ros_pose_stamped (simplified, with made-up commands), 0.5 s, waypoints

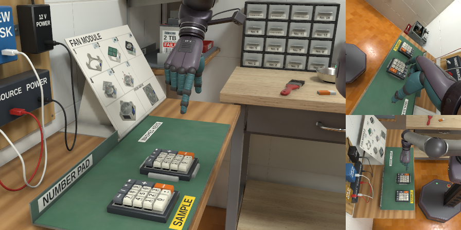R 455 48 156, 2 -14 -99, -15 98 -14, 72, tips 15 -13 123, 15 106 123, 7 43 74, -10 40 66, -21 39 59. Base. Camera 106 791 398, 44 -83 -33, -88 -47 1
pose: {position: {x: 0.4550, y: 0.0477, z: 0.1557}, orientation: {x: -0.073, y: 0.995, z: -0.069, w: 0.006}}
gripper: {position: 0.0719}
thumb: {thumb_x: 0.0149, thumb_y: -0.0125, thumb_z: 0.1228}
index: {index_x: 0.0154, index_y: 0.1055, index_z: 0.1235}
middle: {middle_x: 0.0066, middle_y: 0.0432, middle_z: 0.0736}
ring: {ring_x: -0.0099, ring_y: 0.0399, ring_z: 0.0665}
little: {little_x: -0.0211, little_y: 0.0393, little_z: 0.0592}
base: {forward: 0.0000, left: 0.0000, turn_left: 0.000}

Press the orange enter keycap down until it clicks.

finished: true
